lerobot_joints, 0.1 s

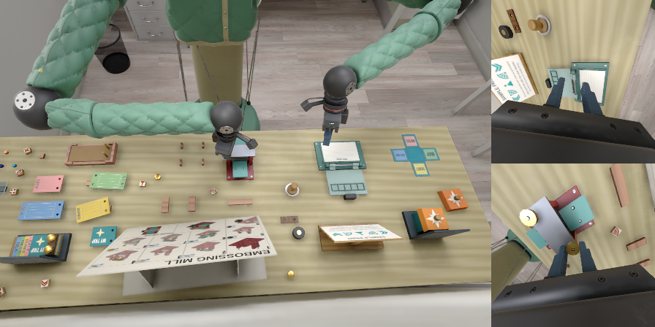R joints 74 27 -88 116 -105 92 17, 605 48 907, 0 0 -100, 95 -30 0, 24. L joints 72 77 -83 135 -118 80 -48, 585 379 954, 30 8 -95, -91 32 -26, 32. Torso joints 697. Base. Camera 1026 57 1722, -42 5 -91, 5 100 4
{"right_j1.pos": 74.3, "right_j2.pos": 26.9, "right_j3.pos": -87.6, "right_j4.pos": 116.4, "right_j5.pos": -105.1, "right_j6.pos": 91.8, "right_j7.pos": 16.6, "right_grip.pos": 21, "left_j1.pos": 71.7, "left_j2.pos": 77.4, "left_j3.pos": -82.5, "left_j4.pos": 135.2, "left_j5.pos": -118.1, "left_j6.pos": 80.1, "left_j7.pos": -47.9, "left_grip.pos": 29, "t1.pos": 697.4, "forward.pos": 0.0, "left.pos": 0.0, "turn_left.pos": 0.0}

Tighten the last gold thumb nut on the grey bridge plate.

{"right_j1.pos": 73.8, "right_j2.pos": 26.9, "right_j3.pos": -87.0, "right_j4.pos": 116.4, "right_j5.pos": -105.2, "right_j6.pos": 92.4, "right_j7.pos": 25.1, "right_grip.pos": 16, "left_j1.pos": 71.8, "left_j2.pos": 77.4, "left_j3.pos": -82.5, "left_j4.pos": 135.2, "left_j5.pos": -118.1, "left_j6.pos": 80.2, "left_j7.pos": -47.9, "left_grip.pos": 29, "t1.pos": 696.5, "forward.pos": 0.0, "left.pos": 0.0, "turn_left.pos": 0.0}
